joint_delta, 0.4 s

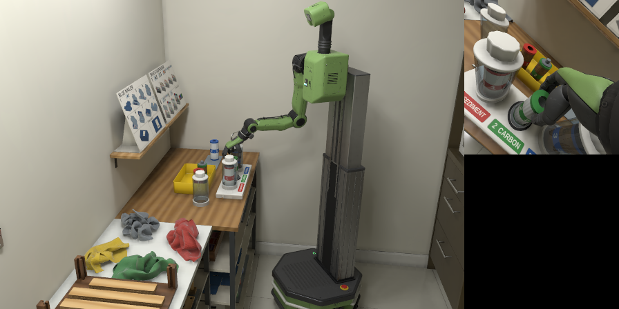R joints -7 13 101 -59 22, 447 -255 144, 0 0 -100, 96 -28 0, 48, tips 15 13 124, 24 76 125, 6 76 125, -10 43 56. Torso joints 939. Base. Camera 1221 2078 1141, -29 -88 -37, -95 32 -1

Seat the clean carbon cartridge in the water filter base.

R501500500499500501t500498500i500502500m500502500r500500500 B500500500
